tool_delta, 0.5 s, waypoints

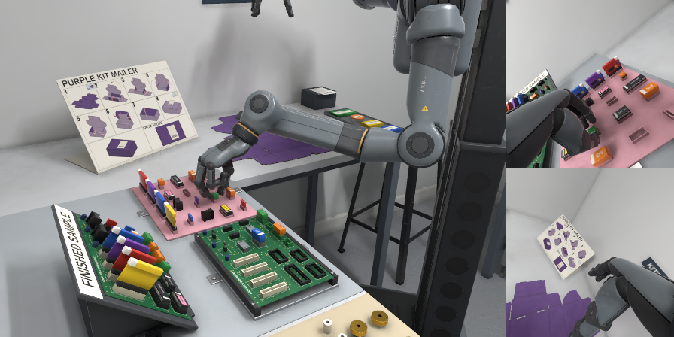R 64 103 1462, 0 100 0, -96 0 28, 96, tips 17 -13 122, 29 106 123, 6 107 125, -18 107 121. L -90 456 902, -8 100 -3, 86 9 50, 18, tips 16 -30 123, 25 -64 124, 6 -64 124, -13 -40 67. Base. Camera 1342, 0 41 91, 100 0 0

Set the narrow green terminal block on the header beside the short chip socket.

R500499500 L500501506500500500499t500497500i500502500m500502500r500499499 B500500500
